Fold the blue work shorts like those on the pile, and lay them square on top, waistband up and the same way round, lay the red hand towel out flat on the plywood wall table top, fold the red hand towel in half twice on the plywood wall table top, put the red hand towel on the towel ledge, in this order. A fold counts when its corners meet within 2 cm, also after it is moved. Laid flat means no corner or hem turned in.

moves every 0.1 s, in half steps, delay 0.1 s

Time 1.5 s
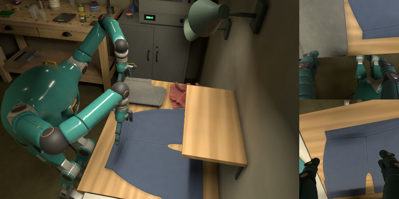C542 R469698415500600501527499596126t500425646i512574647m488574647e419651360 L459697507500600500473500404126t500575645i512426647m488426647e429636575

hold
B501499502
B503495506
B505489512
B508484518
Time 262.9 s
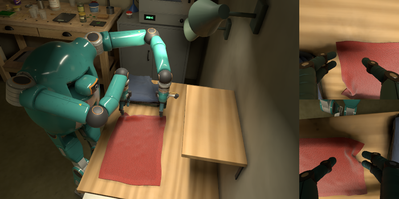C542 R462722476500600500517500598055t500463646i512536647m488536647e444665403 L516721472500600499483499402056t500537645i512464647m488464647e499643544

hold
hold
R497504501496502500500 L501508498497500501500
R495508502493504501500 L501514498496500500500
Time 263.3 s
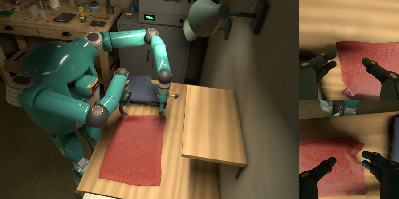C542 R462722476500600500518500598055t500463646i512536647m488536647e444665403 L516721472500600499483499402056t500537645i512464647m488464647e499643544

R494512504490506502500 L501520498493500501500
R492516503488506503500 L502524496490500502500
R492520503486506502500 L502526496488500501500e497510512
R492522503486508502500 L501526498488500501500
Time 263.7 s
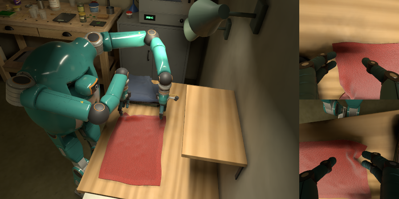C542 R460726476498599490522510597055t500463646i512536647m488536647e445666409 L517727471499600492483492402056t500537645i512464647m488464647e498646546

R494524504488508503500 L500526500490500502500
R496528503488506503500 L500528500492500503500
R497532501489506504500 L500528500493500501500
R497536501492508503500 L498528499494500499500
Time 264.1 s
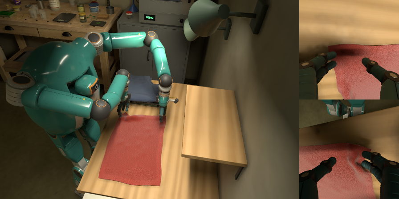C542 R459731476495598482526519595055t500463646i512536647m488536647e445667414 L517732471497599486483486403056t500537645i512464647m488464647e498648547

R499532502495506502500 L500522500496500500500
R500526500496504500500 L500516500496500500500
R501514498 L500510500
hold
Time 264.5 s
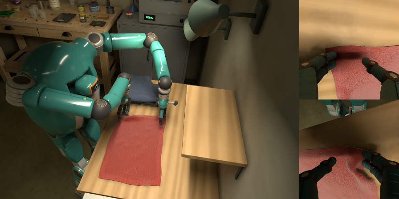C542 R459737476493597478530523592055t500463646i512536647m488536647e444670418 L517737471497598482483482403056t500537645i512464647m488464647e497651548

hold
R500504500 L500502500
R499506502 L500504500
R499504502 L500504500
hold
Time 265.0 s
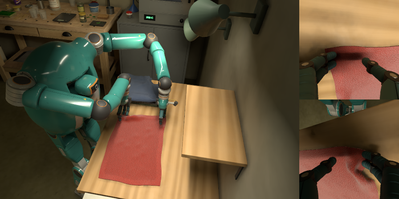C542 R459738476493597478530523592055t500463646i512536647m488536647e444671418 L517737471497598482483482403056t500537645i512464647m488464647e497652548

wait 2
R500502500 L500502500
R500504500e502494501 L500504500
Li500499500
Ri500501500
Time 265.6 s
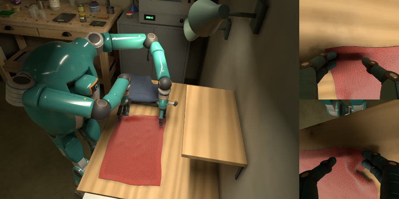C542 R459738477494597478530523592055t500463646i512535647m488536647e444670418 L517738471497598482483482403056t500537645i512465647m488464647e497652548

hold
Ri500502500
R501502498499500502500m500501500
R501504498 L500506500
R500508500 L500508500
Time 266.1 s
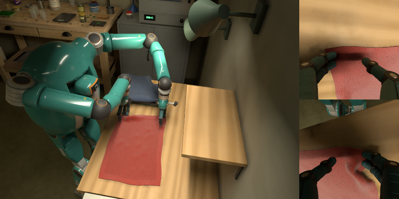C542 R459739476493597478530523593055t500463646i512535646m488536646e444670418 L517738471497598483483482403056t500537646i512465646m488464646e497652548

Li500498500
hold
Ri500503501m500502501
Ri500504501m500503501 Li500498501
hold
R498506499497496501500 L500506500i500497501
R497506501497494501500
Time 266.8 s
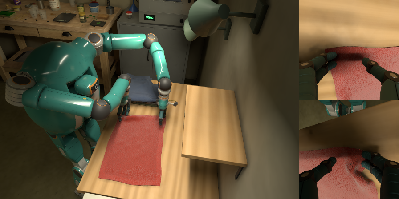C542 R459739477493597479530522593055t500463646i512535646m488535646e444670418 L517738471497599483483483403056t500537646i512465646m488464646e497652548

R494506504499490502500i500505501
R493506506499484502500m500504501 Lm500499501
R492506507497484501500
R492506507497484501500i500505502
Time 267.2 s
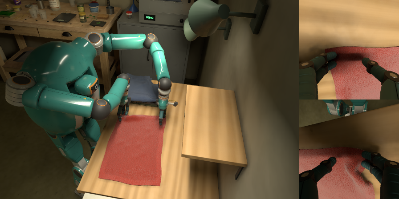C542 R458739477495597478524522595055t500463646i512535646m488535646e444670418 L517738471497599483483483403056t500537646i512465646m488464646e497652548

R492506507497484501500 Li500497501
R492506507499484502500i500506502m500505502
R492506507499484502500m500505501 Lm500499501
R492506507497484501500m500505501
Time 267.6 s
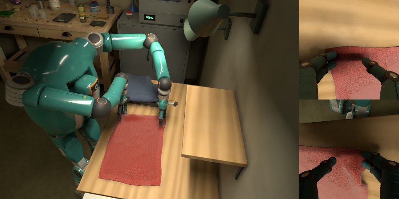C542 R457739479498597478513522597055t500463646i512535647m488535647e444669420 L517738471497599483483483403056t500537646i512464647m488464647e497652548

R491508509497484501500 Li500497501
R492508507497484501500i500507501
R495508506499486502500 Li500496501
R495508506499490502500
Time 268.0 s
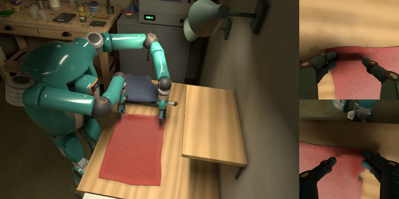C542 R456739480500597477502523597055t500463646i512535647m488535647e444669421 L517738471497599483483483403056t500537646i512464647m488464647e497652548

R496508505497494501500
Ri500508500
Rm500506500 Lm500499500
Li500496500
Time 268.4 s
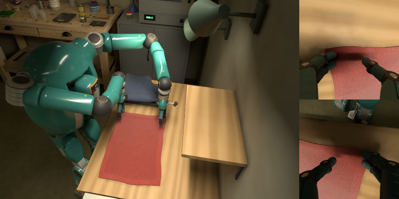C542 R455739481501597478498522597055t500463646i512535646m488535647e444668421 L517738471497599483483483403056t500537646i512464647m488464647e497652548

R498504499i500508501
R498492499i500508501 L501500503
R500480500i500508501m500505501 L501490503
R502470501502502501500i500505500m500502501 L500478500i500497500
R500462500507506499500i500498500m500497500 L500470500i500501500
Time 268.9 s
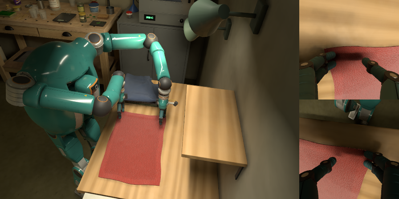C542 R455737481501597477497523597061t500463646i512541647m488540647e445668421 L517737471497598483483483403057t500537646i512462647m488463647e497652548

R501464498512510499500i500494500m500495500 L498470499504500500500i500503500m500501500
R504468500513512500500i500494499 L499472502511500501500
R506472501513512500500 L501474503513500500500
R508474502513514500500i500498500 L501476507514500498500
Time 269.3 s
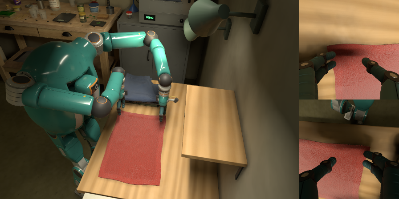C542 R456729481500599485504515599058t500463646i512538647m488537647e445665416 L517730471498599486483486403057t500537646i512463647m488464647e497648548

R510480502516514499500i500499500m500499499 L499476511512500497500
R510484502516512499500 L499476511512500499500
R510490502512510499500 L499482511512500499500
R508494502509508500500 L500486509
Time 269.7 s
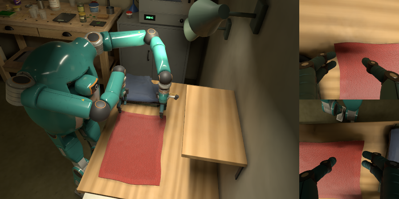C542 R458724482500600496514504599056t500463646i512536647m488536647e445665411 L517724474499600496483496402056t500537646i512464647m488464647e498644546

L500494504504500500500
R502500501
hold
hold
